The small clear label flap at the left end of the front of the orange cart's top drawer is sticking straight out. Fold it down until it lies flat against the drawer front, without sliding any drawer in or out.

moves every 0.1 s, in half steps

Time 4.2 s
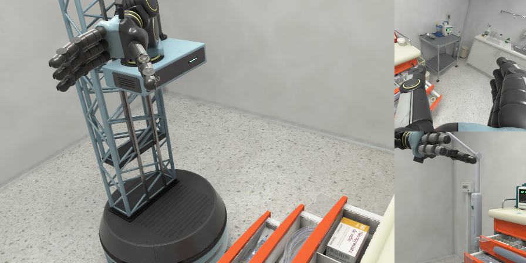C531 R449568426485527405402484511152t500408676i530590678m500590678r470590678e442463568

hold
R513506500503500497500t500503500i500497500m500497500r500497500
R533516503507502492500t500507500i500493500m500493500r500493500
R560528504511504487500t500510500i500490500m500490500r500490500
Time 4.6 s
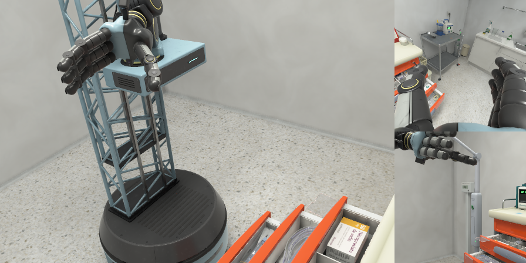C531 R454570426485530406401487511149t500413677i530585679m500585679r470585679e442464567

R581540505515506480500t500510500i500490500m500490500r500490500
R595550505519506477500t500509499i500490499m500490499r500490499
R599554507521506476500t500508499i500490499m500490499r500490499
R599552507521506476500t500507500i500489500m500489500r500489500
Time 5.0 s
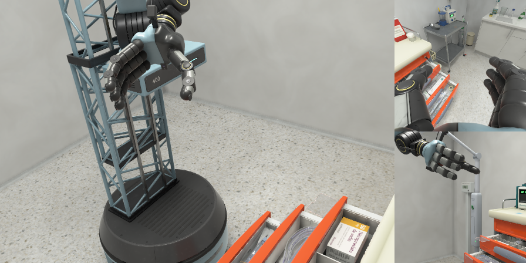C531 R472581428487544411401501515124t500424676i530571678m500571678r470571678e445465560

R599552507522504474500t500506500i500489500m500489500r500489500
R598552504519504475500t500507500i500489500m500489500r500489500
R598554504519504475500t500508500i500489500m500489500r500489500
R596554504521506476500t500508499i500489500m500489500r500489500
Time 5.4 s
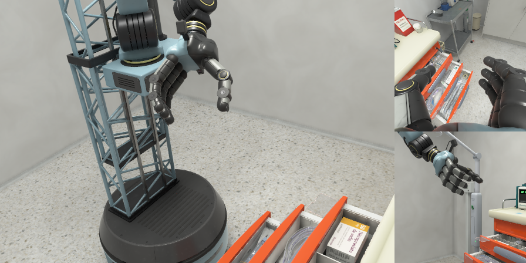C531 R490590429492556418403514519106t500430676i530560678m500560678r470560678e449467551

R595554505522506474500t500509499i500495500m500495500r500495500
R598554504522504474500t500509500i500495500m500495500r500495500
R596556504519504475500t500510500i500496500m500496500r500496500e518524436
R596558504519504475500t500502500i500499500m500499500r500499500
